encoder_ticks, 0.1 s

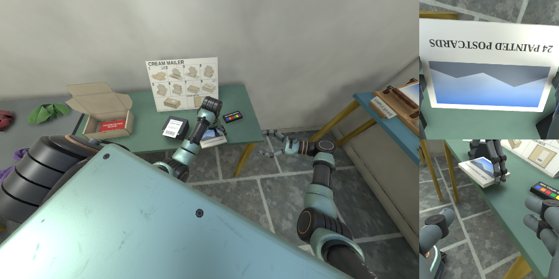R joints 28 2 60 71 -95 -12, 544 -36 124, -9 94 -34, 98 14 12, 79, tips 0 -48 146, 12 48 146, -12 48 147. L joints 16 -2 92 -2 -108 -45, 502 225 51, 1 0 -100, -71 71 -1, 126, tips 0 80 142, 12 -79 144, -12 -78 144. Torso joints 766. Base. Head 28 58. Camera 115 32 713, 46 25 -85, 47 -88 0
2368,2071,2729,2861,964,1915,79,0,-48,146,12,48,146,-12,48,147,2232,2024,3095,2025,822,1534,126,0,80,142,12,-79,144,-12,-78,144,766,0,0,2048,2366,2709

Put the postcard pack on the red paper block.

2367,2070,2732,2860,964,1916,79,0,-48,146,12,48,146,-12,48,147,2225,2056,3167,2054,788,1552,126,0,67,148,12,-69,147,-12,-66,148,766,0,0,2048,2366,2709
